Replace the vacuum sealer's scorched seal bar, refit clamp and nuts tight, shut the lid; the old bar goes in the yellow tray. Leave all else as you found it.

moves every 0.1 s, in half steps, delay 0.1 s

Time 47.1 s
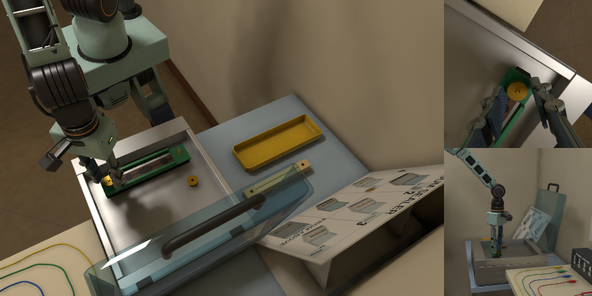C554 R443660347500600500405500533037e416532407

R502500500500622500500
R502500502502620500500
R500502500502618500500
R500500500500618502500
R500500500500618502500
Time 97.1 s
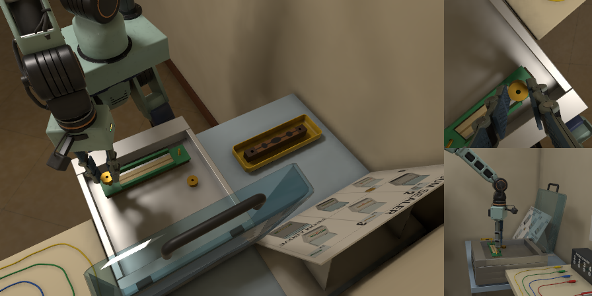C554 R444654346500600499400500491026e412532409

R496510506
R500504502
hold
R500500500
hold
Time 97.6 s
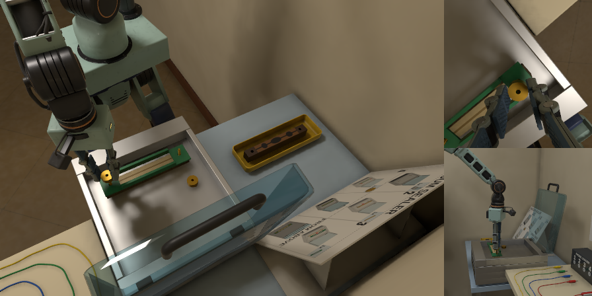C554 R443656347500600500400500491026e412532409

R500504498
R500510498
R500514500
R500516500
R500518500
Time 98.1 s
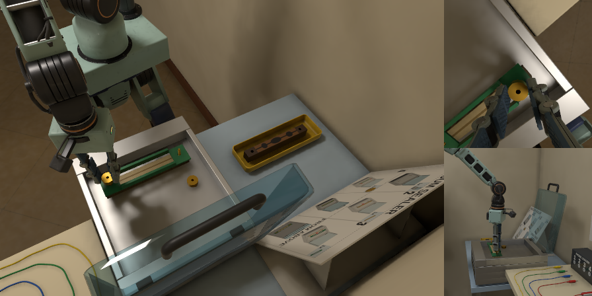C554 R443658347500600500400500491026e412533408

R500516500
R500510500
hold
hold
R500504500500548500500
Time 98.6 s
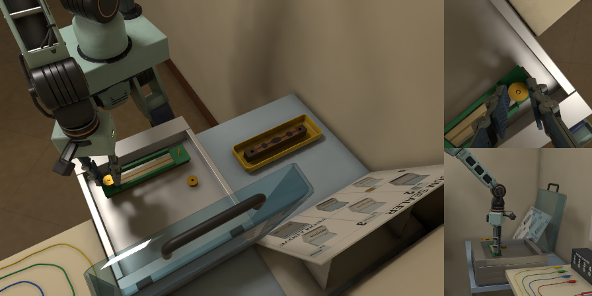C554 R443660347500600500400500491026e412534406

R500504500500596500500
R500504500500614500500
R500504500500618500500
R500504500500616502500
R502504500502616502500
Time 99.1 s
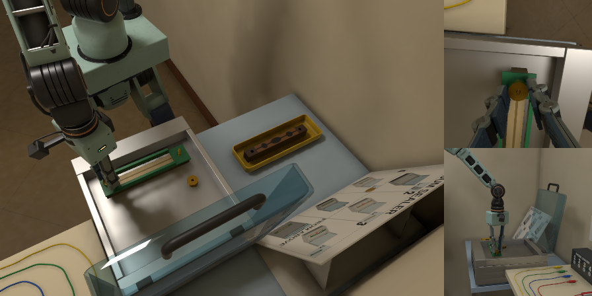C554 R443660347500600500430500571026e417532408

R502504500502618500500
R502504498502618500500
R502504498502618500500
R502504498500616502500
R502504498500616502500
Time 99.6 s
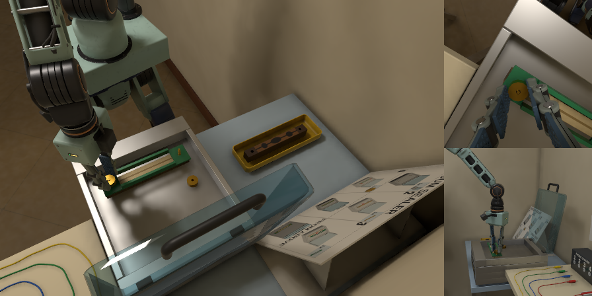C554 R443660347500600500531500595026e424531409

R502504496500616500500
R502504496500616500500
R502504496500618500500
R500504496500618500500
R500504496500616500500
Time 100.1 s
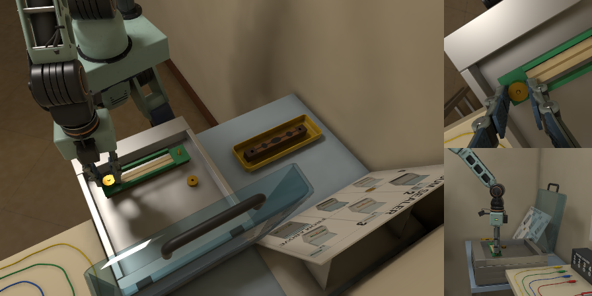C554 R443660347500600500598500517026e430531410

R500504496500616500500e512502499
R500506496500616502500
R500506496500618502500
R498506496500618502500
R498506496500618502500
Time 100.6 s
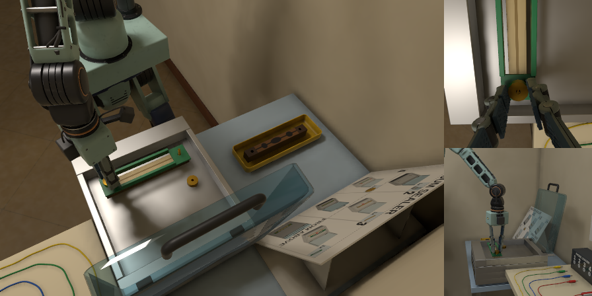C554 R443660347500600500562500421026e434531411

R498506496500618502500
R498506498502616502500
R498506498502618502500
R498506498502618502500
R498506498500618502500
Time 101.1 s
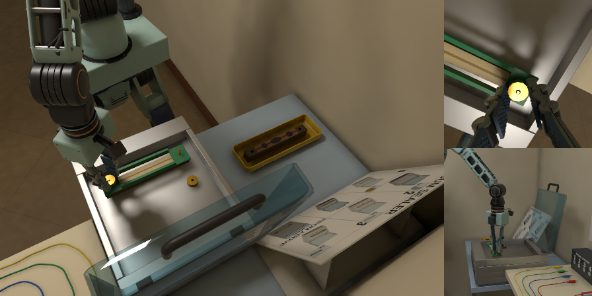C554 R443660347500600500459500409026e440531412

R498506500500616502500
R498506500502610500500
R500506500502570500500
hold
hold
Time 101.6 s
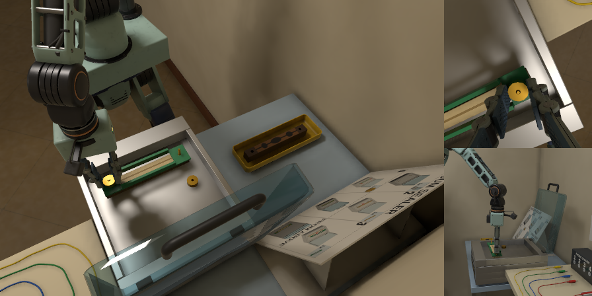C554 R443660347500600500405500470026e446532413

hold
R500504500500452500510
R500502500500402500500e472494496
R500500500500382500500
R500496500498380500500
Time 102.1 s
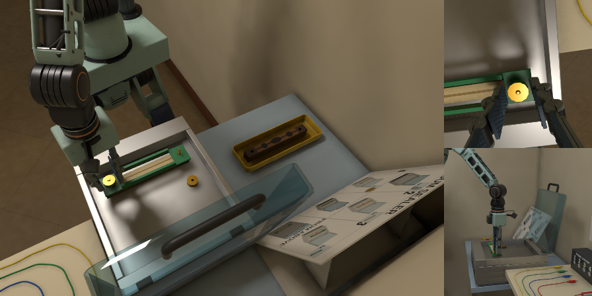C554 R443661347500600500428500431037e443532412

R500498500498380498500
R500500500500380498500
R500500500500382500500
R500498500500382500500
R500498500500380498500
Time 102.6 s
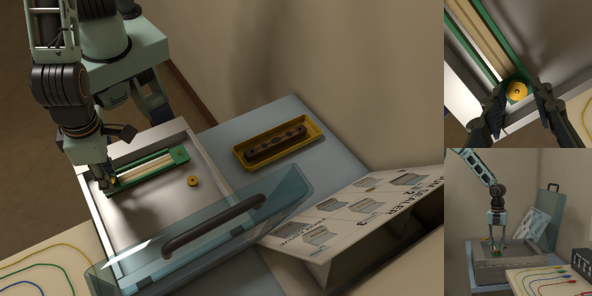C554 R443660347500600500532500405037e437531412

R498500500500382498500
R500502500500380498500
R500500500500380500500
R500500500500382500500
R500500500500382498500
